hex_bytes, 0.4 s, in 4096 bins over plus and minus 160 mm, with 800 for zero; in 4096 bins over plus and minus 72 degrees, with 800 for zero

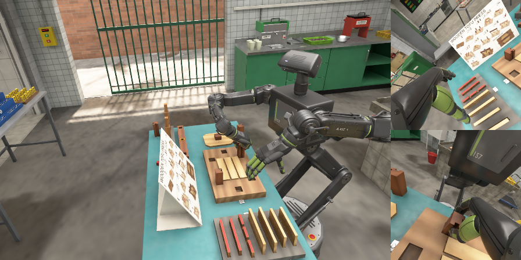R 208 809 1204, 2 97 23, 99 -4 11, 23, tips 14 28 124, 24 65 125, 6 66 125, -10 43 56, -22 42 51. L 211 590 717, 0 100 0, 100 0 2, 96, tips 15 12 123, 21 -106 124, 4 -106 125, -13 -107 122, -28 -104 102. Base. Camera 903, -3 49 87, 100 6 0

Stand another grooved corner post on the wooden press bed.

7F57FE863800800800E607DA70084481288A823807891835800800800800800800800800800800800800000800800800800800800800800800800800800800800800800800800
